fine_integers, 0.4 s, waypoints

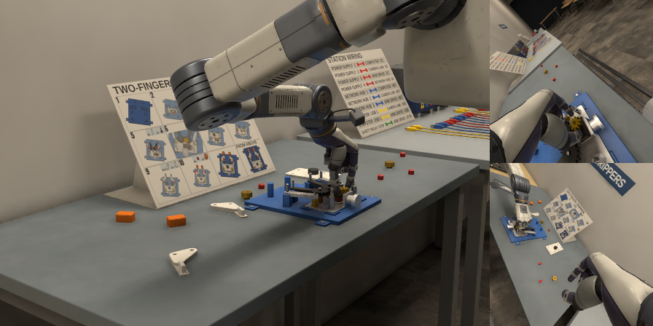R 341 -500 1131, 0 0 -100, 82 58 0, 8, tips 15 30 125, 15 64 126, 6 44 74, -10 40 66, -21 39 59. L 378 -93 851, 0 0 -100, -4 100 0, 17, tips 15 -24 125, 15 -70 126, 6 -43 71, -10 -40 63, -22 -40 58. Base. Camera -401 1024 1233, 67 -70 -24, -72 -69 -2
34094,-49959,113123,-14471,-27857,-31,835,1533,3037,12472,1507,6368,12560,635,4376,7375,-1016,3986,6628,-2117,3923,5924,37767,-9301,85083,605,-31391,-23,1733,1490,-2418,12472,1501,-6990,12569,642,-4312,7112,-1018,-4032,6342,-2197,-3954,5763,0,0,0

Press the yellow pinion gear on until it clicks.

34087,-49958,113125,-14471,-27858,-32,867,1525,3046,12472,1487,6360,12555,629,4381,7391,-1024,3979,6631,-2082,3927,5925,37788,-9842,86102,605,-31394,-25,1776,1505,-2473,12470,1494,-6965,12568,645,-4351,7368,-1018,-4033,6492,-2097,-3954,5862,1,-3,0
